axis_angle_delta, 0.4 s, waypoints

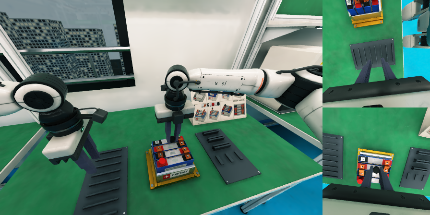R 434 -124 155, -1 -1 -100, 3 -100 1, 23. L 383 163 166, 0 0 -100, -100 -2 0, 38. Base. Camera 156 -18 520, 80 -17 -58, -21 -98 0

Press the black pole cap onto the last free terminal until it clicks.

right position: 2.1 5.8 -0.3; rotation: 0.81 -0.59 0.05 0.6; gripper: 0.0
left position: 0.0 0.0 0.0; rotation: -0.86 0.52 0.02 0.1
base: 0.0 0.0 0.0
